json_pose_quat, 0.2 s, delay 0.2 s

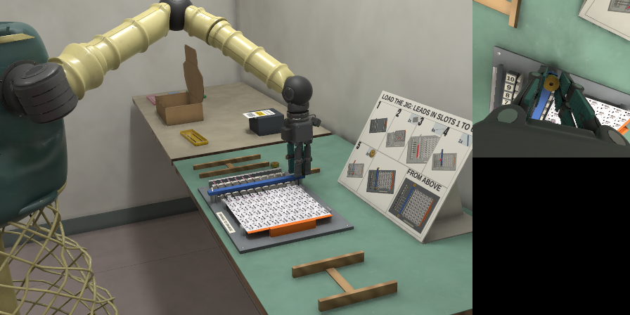R 611 -609 67, 0 0 -100, -45 -89 0, 24. Base. Camera -598 -1501 642, 68 65 -33, 67 -74 -7
{"arm": {"position": [0.611, -0.609, 0.067], "rotation": [0.001, 0.973, -0.232, -0.001], "gripper": 0.024}, "base": [0.000, 0.000, 0.000]}

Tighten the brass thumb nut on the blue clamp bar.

{"arm": {"position": [0.612, -0.607, 0.067], "rotation": [0.001, 0.990, 0.142, -0.001], "gripper": 0.035}}
